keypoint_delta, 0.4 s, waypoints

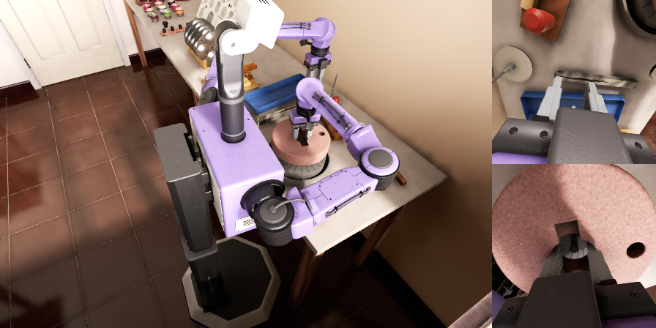R 200 753 792, 0 100 0, 99 0 16, 39. L 278 685 1063, 0 100 0, -91 0 -42, 37. Base. Camera 886, 0 75 66, 100 0 0

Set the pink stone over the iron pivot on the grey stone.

R498532498487500498515501503 L498499499501500500501500500 B500500500
